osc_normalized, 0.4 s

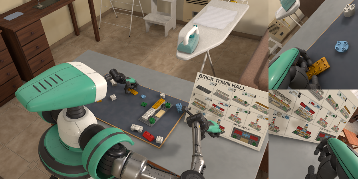R 558 -290 102, 0 0 -100, 98 -21 0, 19, tips 17 23 106, 17 70 108, 6 43 74, -10 40 66, -21 39 60. L 585 342 6, 0 1 -100, -100 -2 0, 16, tips 17 -25 106, 18 -68 107, 6 -43 72, -10 -40 64, -21 -39 58. Base. Camera -217 -744 1148, 46 61 -64, 75 -65 -8

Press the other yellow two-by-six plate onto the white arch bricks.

[0.000, 0.000, 0.000, 0.000, 0.000, 0.000, 0.61, 0.000, 0.000, 0.000, 0.000, 0.000, 0.000, 0.000, 0.000, 0.000, 0.000, 0.000, 0.000, 0.000, 0.000, 0.000, -0.071, -0.206, 0.137, -0.001, 0.000, -0.300, 0.99, 0.000, -0.007, -0.004, -0.001, 0.017, -0.004, 0.000, 0.000, -0.017, 0.001, 0.001, -0.020, 0.003, 0.000, -0.009, 0.000, 0.000, 0.000]
